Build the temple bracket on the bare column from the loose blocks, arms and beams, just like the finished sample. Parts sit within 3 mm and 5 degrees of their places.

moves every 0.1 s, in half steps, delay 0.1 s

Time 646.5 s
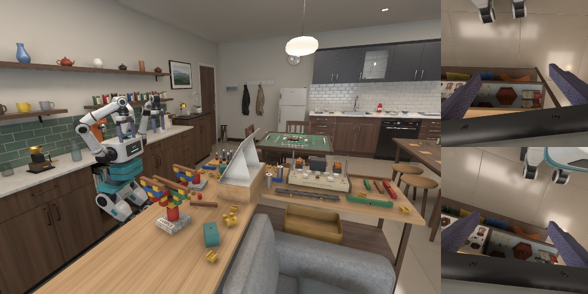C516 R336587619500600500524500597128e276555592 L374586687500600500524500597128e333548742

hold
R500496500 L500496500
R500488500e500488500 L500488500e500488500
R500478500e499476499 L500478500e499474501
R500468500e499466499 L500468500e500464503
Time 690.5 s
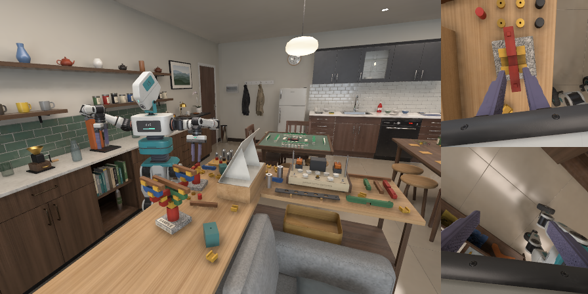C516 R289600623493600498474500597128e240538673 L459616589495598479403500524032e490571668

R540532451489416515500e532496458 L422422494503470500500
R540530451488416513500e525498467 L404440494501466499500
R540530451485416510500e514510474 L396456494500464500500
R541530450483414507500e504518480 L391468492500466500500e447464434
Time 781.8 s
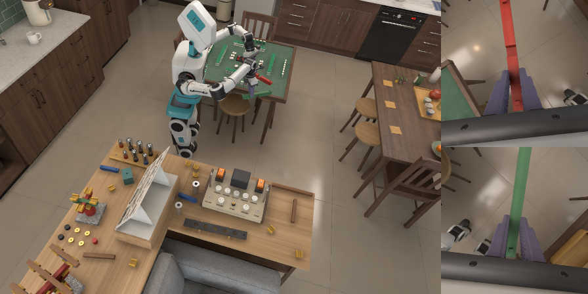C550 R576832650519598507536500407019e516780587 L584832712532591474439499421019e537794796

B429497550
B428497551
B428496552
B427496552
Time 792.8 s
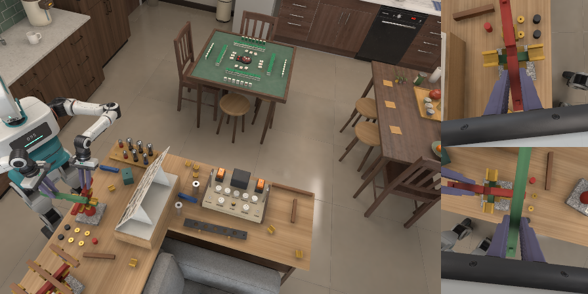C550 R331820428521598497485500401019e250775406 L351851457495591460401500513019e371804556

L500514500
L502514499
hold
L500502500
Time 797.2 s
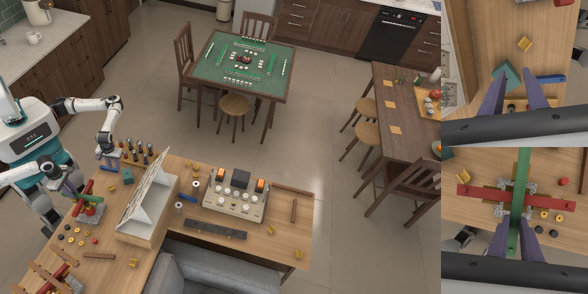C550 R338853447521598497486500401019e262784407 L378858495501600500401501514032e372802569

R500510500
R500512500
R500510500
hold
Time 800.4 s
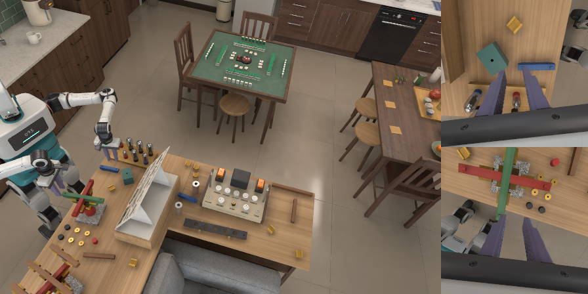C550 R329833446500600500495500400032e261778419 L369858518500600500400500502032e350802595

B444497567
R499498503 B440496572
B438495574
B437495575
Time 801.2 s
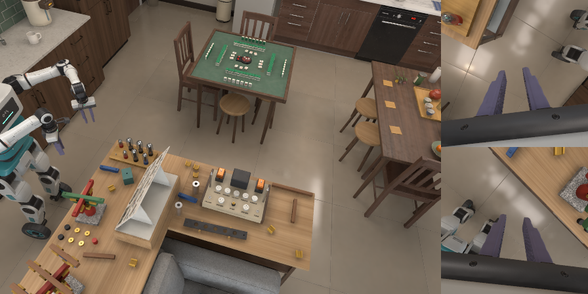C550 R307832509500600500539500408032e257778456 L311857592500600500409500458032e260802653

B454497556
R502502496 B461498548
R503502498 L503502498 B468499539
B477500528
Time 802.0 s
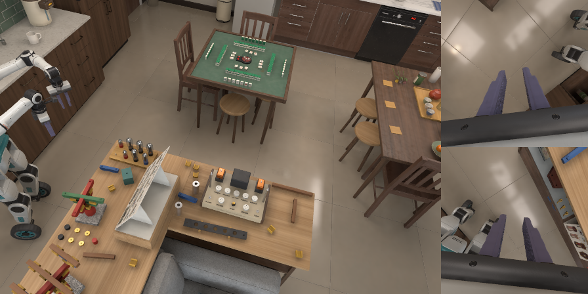C550 R287833534501600500557500418032e250779469 L274858615500600500420501440032e218802663

B520501523
R502496506 L501496504 B527501532
B533501541
B539502549
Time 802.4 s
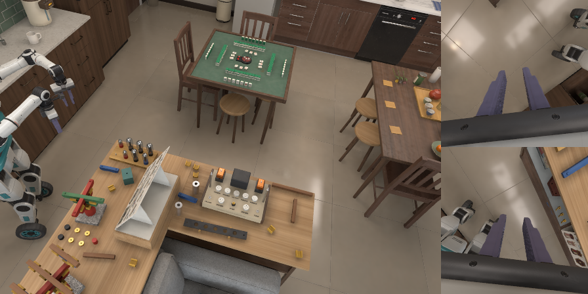C550 R298832546500600500564500423032e270778481 L278857626500600501425501434032e218802671

B545503556
B551503562
R502502503 L499502503 B555503567
B559504571
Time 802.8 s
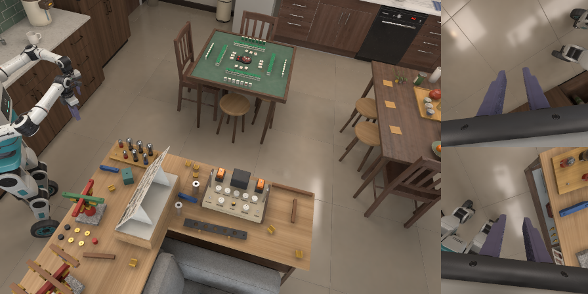C550 R316832576500600500577500436032e302778508 L283857651500600501438501421032e215802685

L498502501500498500500 B562504575
L499502503 B564504577
B564505579
B564505579
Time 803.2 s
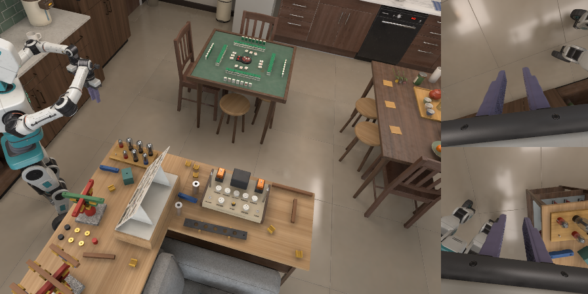C550 R333833619500600500590500455032e334779551 L282857684500600501459501409032e208802701

B564505578
B563505576
B560504573
B556503569
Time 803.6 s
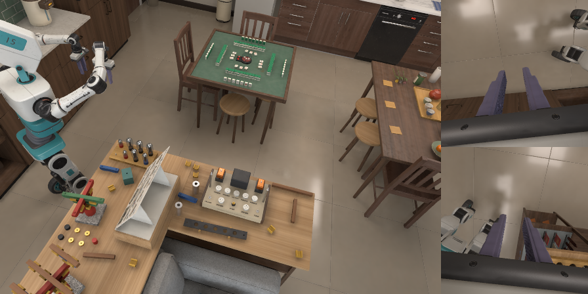C550 R338833666500600500598500478032e355779599 L273857717500600501482500402032e197802716

B552503564
B548503558
B542502551
B536501544
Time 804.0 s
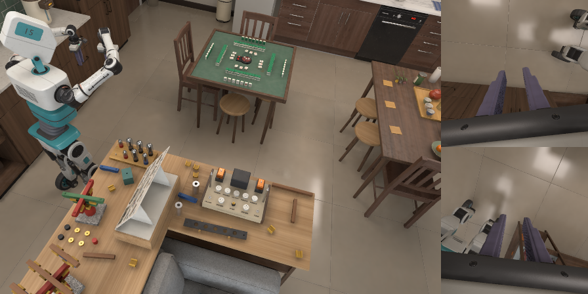C550 R333833703500600500600500497032e363779639 L260857741500600500502500400032e186802725

R499498496 L501498497 B529501536
B522501527
B515500518
R502504496 L503504498500502500500 B508500509
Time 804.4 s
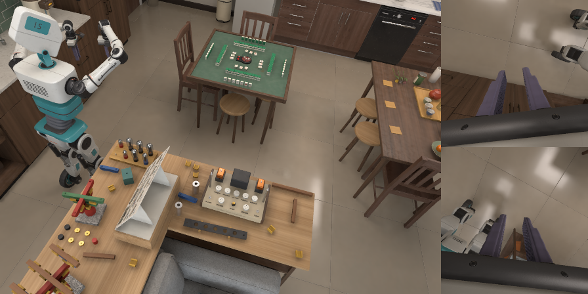C550 R328833722500600500600500508032e365778659 L251858753500600500512500401032e181802728

L503502498 B503500500
R501500497 B503500493
B508500488
B513500482
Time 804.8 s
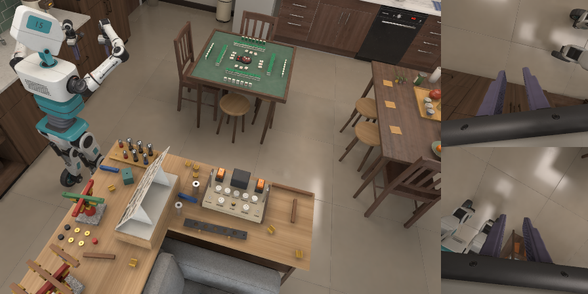C550 R330833723500600500600500507032e367779659 L253858754500600500510500401032e184802731

B517499475
R503498501 L503496501 B521499469
B525499464
B528499459
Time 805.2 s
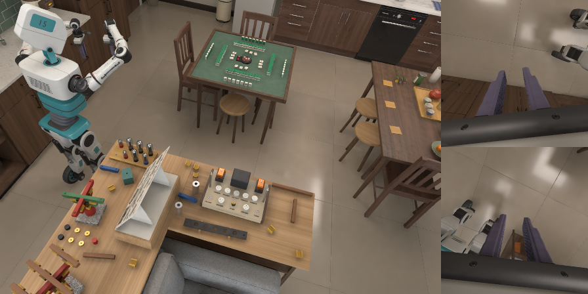C550 R341833724500600501600500499032e373779656 L268857761500600500502500400032e198802746

R501500502 B531499453
B534498448
R502500499 L502502499 B538498444
B541498439
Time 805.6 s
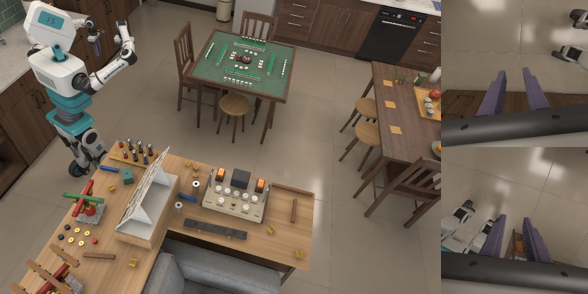C550 R362832723500600500599500484032e384779650 L295857771500600500487500401032e225802767

B543498435
L502500499 B545497432
B548497428
B550496425
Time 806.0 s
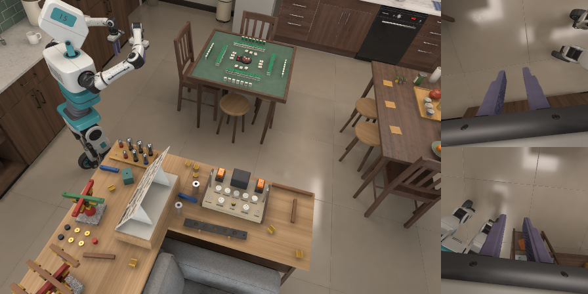C550 R390832716500600500593500464032e397779640 L334857777500600500467500406032e266802787

R502502499 L503500501 B551496423
B552496421
R501500497500502500500 B554496419
B555496418
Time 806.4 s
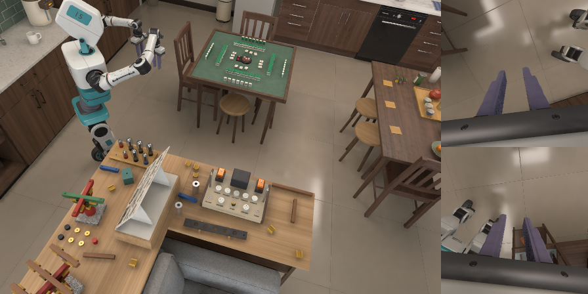C550 R420833700500600500582500442032e408779625 L380857773500600500445500417032e318802800

B555496418
B555496418
B554496418
B554496418
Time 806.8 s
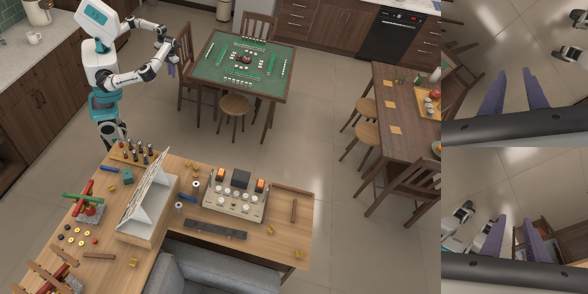C550 R447833677500600500564500423032e416779607 L427857757500600500425500433032e374802799

B553496419
B552496421
B551496424
B550497426
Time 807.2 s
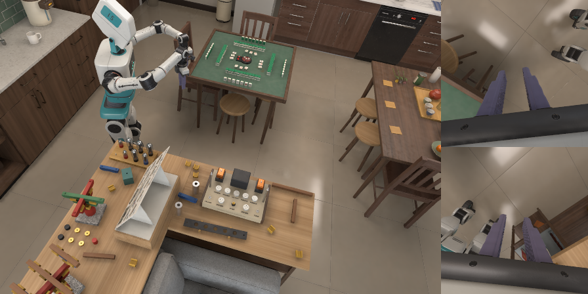C550 R464833652500600500545500411032e418779593 L462857735500600500413500451032e413802790

B548497429
B545497432
B542497436
B540498440
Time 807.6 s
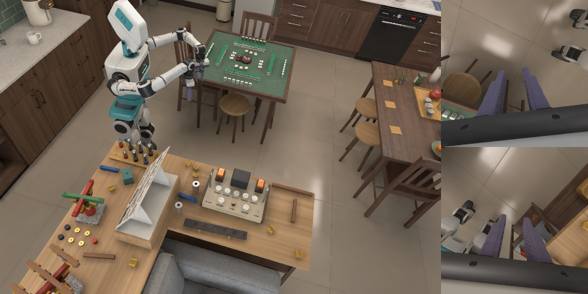C550 R476833623500600500524500403032e418779576 L493857704500600500404500472032e456802769

B537498444
R501500502 L499500503 B534499449
B530499454
B527499459
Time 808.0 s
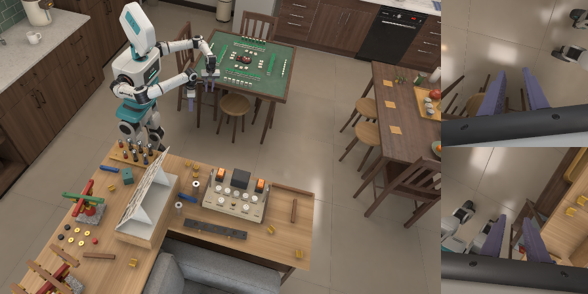C550 R480833597500600500505500400032e414779561 L512857673500600501400500491032e492802741

R498498501 B524499465
B520499471
B515500476
R499498503 B511500482
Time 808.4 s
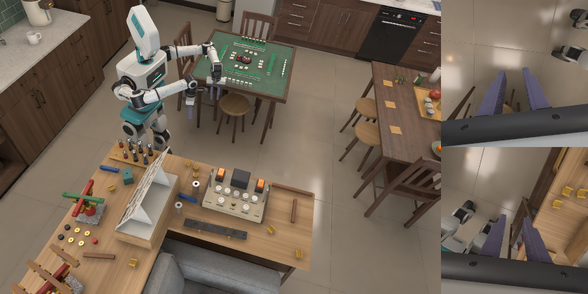C550 R481833582500600500494500400032e411779554 L520857655500600501400500502032e506802726

R501504504500498500500 L499504503 B508500489
B504500495
R500502500 L501502502
hold
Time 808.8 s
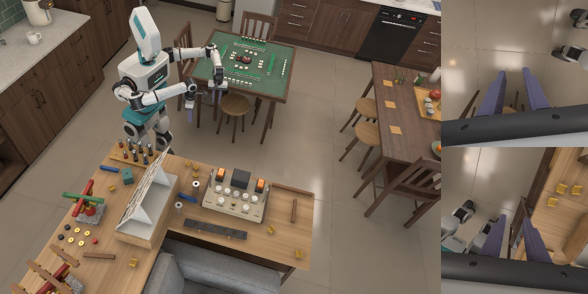C550 R481833579500600500492501400032e411779552 L523858650500600500400500505032e509802723

hold
hold
hold
B505500493
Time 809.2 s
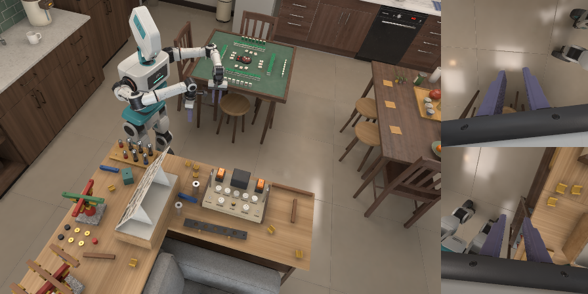C550 R480833579500600500492500400032e411779552 L522858650500600500400500505032e509802723

B516500477
R501496497 L502496496 B528499461
R503500493 B534499454
B530499459
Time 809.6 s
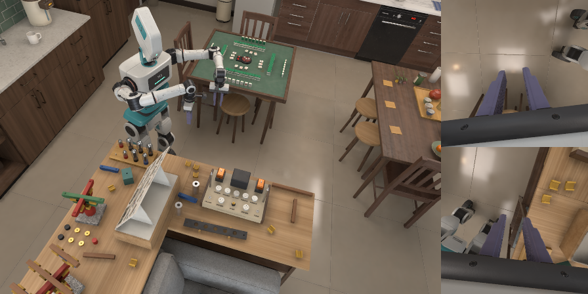C550 R479832567501600500484500401032e407779545 L528857635500600500401500513032e523802705

L497500502 B519499473
hold
R499500506 L497502507
hold
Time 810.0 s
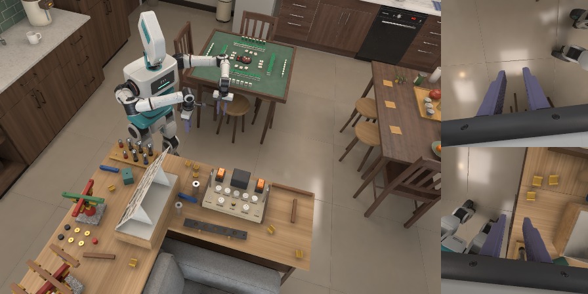C550 R478833557500600501477501403032e406779542 L531857621500600501402500520032e528802696

hold
hold
hold
L500500500
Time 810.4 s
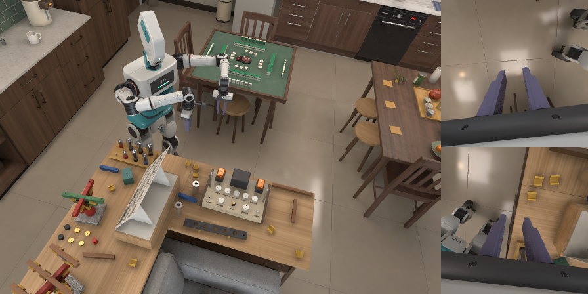C550 R478833558500600500478500403032e406779542 L530858622500600500402500519032e528802696

hold
hold
hold
R505512492500500500518
R511532483
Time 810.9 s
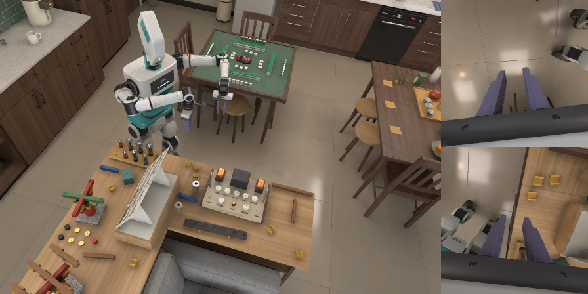C550 R479833558500600500478500403032e406779542 L530858622500600500402500519032e528802696

R517558475
R523576466
R526590459
R528598455
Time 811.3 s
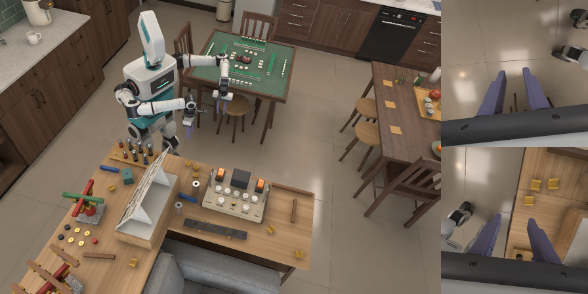C550 R483847551500600500478500403050e409788540 L530858622500600500402500519032e528802696

R530600454
R528600455499502498500
R528594458
R524584460
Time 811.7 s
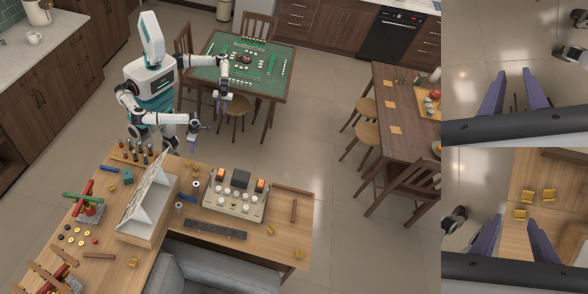C550 R488867543500600501477501403050e413797539 L531858622500600500402500519032e528802696

R521568467
R517554475
R511536483
R506520491
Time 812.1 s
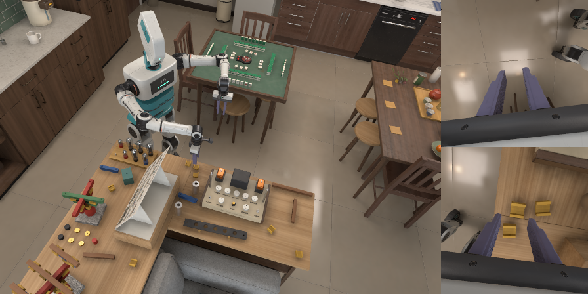C550 R493884535500600501477501403050e419807542 L531858622500600500402500519032e528802696

hold
hold
R500500500
hold
R500502500
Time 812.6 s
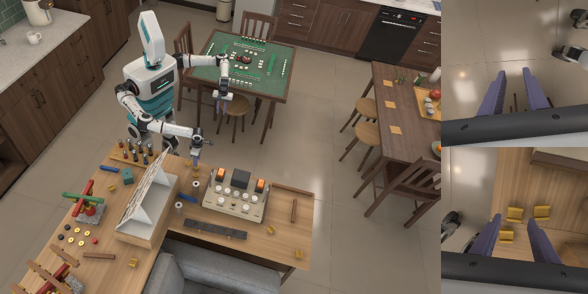C550 R494886534501600500477500403050e419807542 L531858622500600500402500519032e528802696

R500512500
R500526500
R500544500
R500556500498500501500
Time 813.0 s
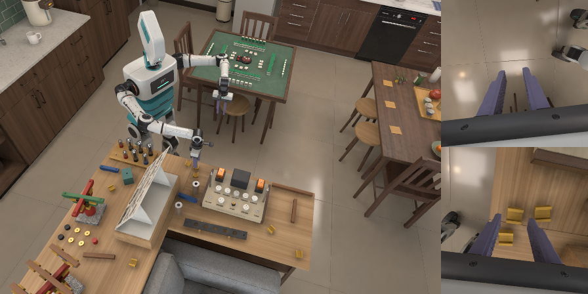C550 R494891534500600500477500403050e420810542 L530858622500600500402500519032e528802696

R499552498
R500538500500502500500
R500524500
R500514500
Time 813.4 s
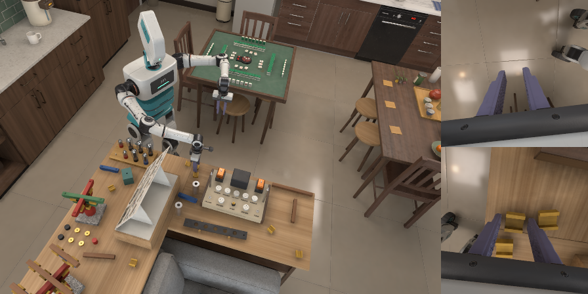C550 R494900534500600500476500403050e421815543 L530858622500600500402500519032e528802696

R500508500
hold
hold
R500498500500500500471
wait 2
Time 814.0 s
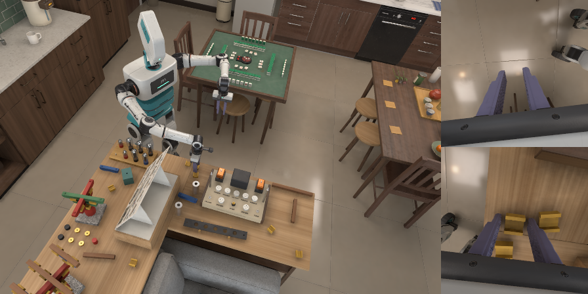C550 R494901534500600500476500403050e421816543 L531858622500600500402500519032e528802696

hold
hold
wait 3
R500486500
R500468500500498500500e496474498
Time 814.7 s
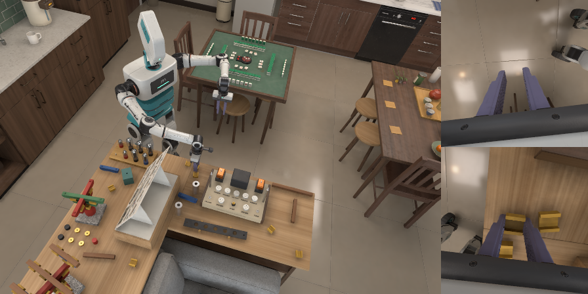C550 R494901534500600500476500403034e421815543 L531858622500600500402500519032e528802696

R502442499499494496500
R502418499497488492500
R504396499496484486500
R504382499495480484500
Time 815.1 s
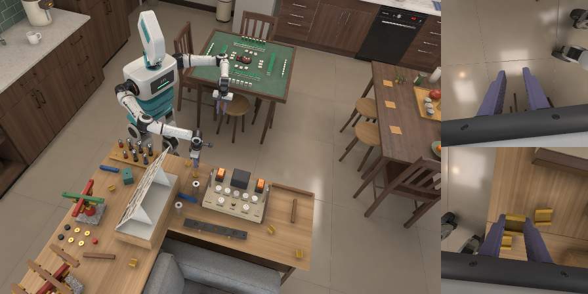C550 R494886534505600498483499402034e415804539 L531858622500600500402500519032e528802696

R493376497495476484500
R480380499493474486500
R456392498491474487500
R430406496492472488500
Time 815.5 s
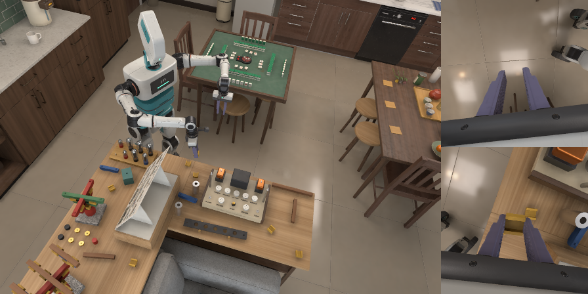C550 R491859534518598494501494400034e401793535 L531858622500600500402500519032e528802696

R407432494492472491500
R390458493490472492500
R381480494491470494500
R379494493491468497500e369524500
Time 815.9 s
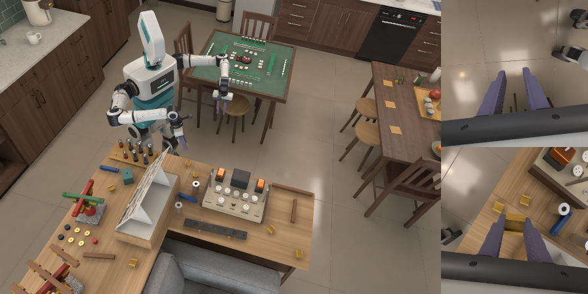C550 R470845532528595491521485404034e373793530 L531858622500600500402500519032e528802696

R376500493490468499500e369530512
R376502493491470501500
R376502493491470501500
R375502488491468504500
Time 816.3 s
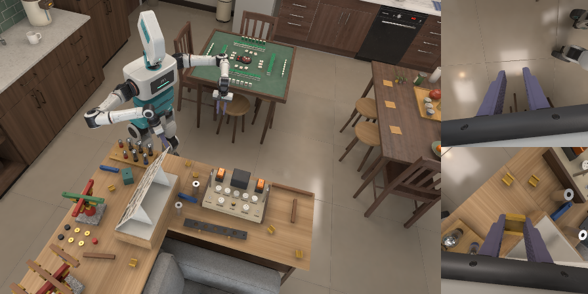C550 R442845531533594491543476413034e344802535 L530858622500600500402500519032e528802696

R376502478490468507500
R378504467491468508500
R383504452492470510500
R388502442493470512500
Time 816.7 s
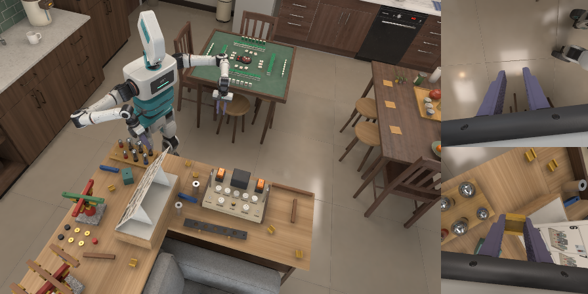C550 R415845525533594491564471429034e325813547 L530858622500600500402500519032e528802696

R395502430493470514500e475524524
R400504420494470516500e489516512
R406504411495470515500e502502499
R411502405497472517500
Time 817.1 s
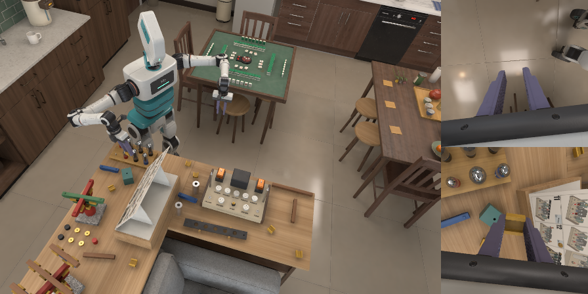C550 R393845509526596493581474447034e321817550 L531858622500600500402500519032e528802696

R413504404496472519500
R415502403496472519500
R413502404499474520500
R414504406500476522500
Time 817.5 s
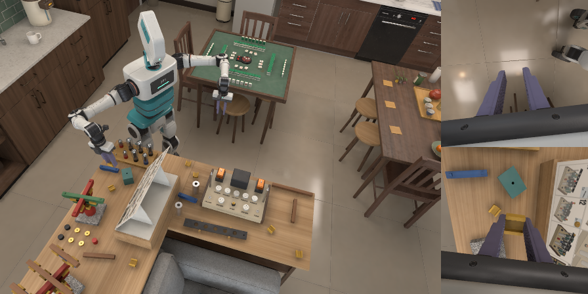C550 R374845488516599497593484467034e327812545 L531858622500600500402500519032e528802696

R422504410499480520500
R430502419499482517500
R441500436500486514500e556462468
R455502450500490512500
